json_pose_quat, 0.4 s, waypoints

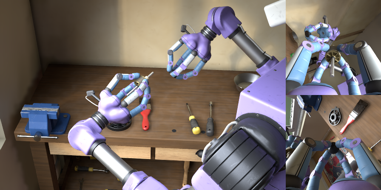R 605 -259 247, 31 58 -75, -74 -35 -58, 24, tips 0 -21 177, 22 0 177, 0 22 177, -22 0 177. L 585 -45 307, -8 -94 34, 59 23 77, 37, tips 0 28 177, 29 0 178, 0 -29 178, -27 0 177. Camera -190 772 1066, 56 -59 -58, -73 -69 0
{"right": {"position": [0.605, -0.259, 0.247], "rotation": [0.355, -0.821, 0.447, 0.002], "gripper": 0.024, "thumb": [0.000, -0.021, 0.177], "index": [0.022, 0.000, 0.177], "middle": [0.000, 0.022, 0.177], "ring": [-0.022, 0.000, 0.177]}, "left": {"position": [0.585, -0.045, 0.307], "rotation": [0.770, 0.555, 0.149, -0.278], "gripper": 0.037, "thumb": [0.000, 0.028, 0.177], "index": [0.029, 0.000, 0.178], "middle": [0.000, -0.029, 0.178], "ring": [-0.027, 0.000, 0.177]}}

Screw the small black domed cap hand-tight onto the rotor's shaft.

{"right": {"position": [0.571, -0.225, 0.347], "rotation": [0.500, -0.801, 0.324, 0.061], "gripper": 0.009, "thumb": [0.000, -0.002, 0.166], "index": [-0.007, 0.000, 0.159], "middle": [0.000, -0.008, 0.159], "ring": [0.007, 0.000, 0.160]}, "left": {"position": [0.585, -0.046, 0.307], "rotation": [0.771, 0.554, 0.148, -0.278], "gripper": 0.022, "thumb": [0.001, 0.007, 0.165], "index": [-0.003, 0.002, 0.159], "middle": [0.003, 0.000, 0.161], "ring": [-0.005, 0.001, 0.166]}}
